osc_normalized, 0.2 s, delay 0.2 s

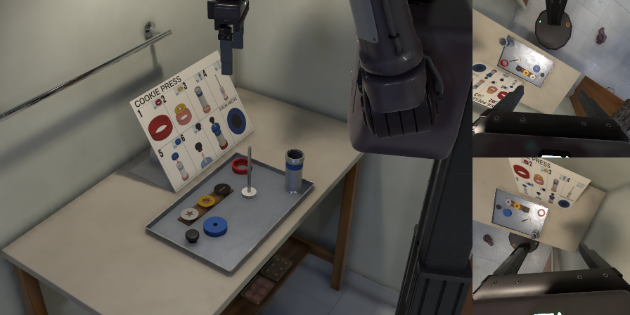R 366 -495 577, 0 0 -100, 0 -100 0, 110. L 376 0 588, 0 0 -100, 0 100 0, 110. Base. Camera 183 1030 1082, 15 -80 -58, -98 -18 0

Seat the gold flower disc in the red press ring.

[-0.057, -0.109, -0.159, 0.070, -0.056, 0.147, -1.00, -0.001, -0.003, 0.000, 0.000, 0.000, 0.000, -1.00, 0.000, 0.000, 0.000]
